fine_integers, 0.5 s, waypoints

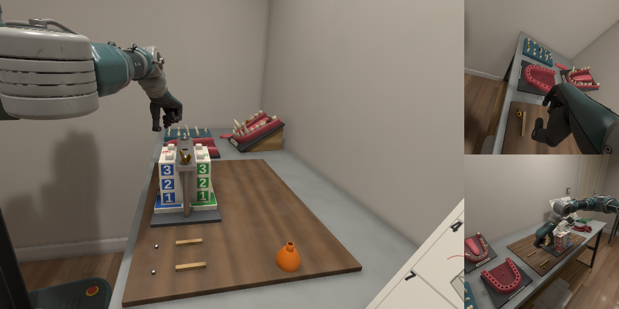R 437 -38 961, -1 -1 -100, 54 84 -1, 15, tips 17 25 107, 17 68 107, 6 43 74, -10 40 66, -21 39 60. Camera 378 -785 1151, 34 88 -34, 94 -35 5
43723,-3772,96050,-8883,-30054,126,1528,1730,2545,10651,1710,6825,10750,622,4322,7408,-971,4016,6593,-2100,3884,5961

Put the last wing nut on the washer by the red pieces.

43537,-1656,85893,-6669,-30646,87,1552,1713,2504,10598,1674,6823,10748,622,4327,7424,-978,4064,6514,-2074,3887,5968
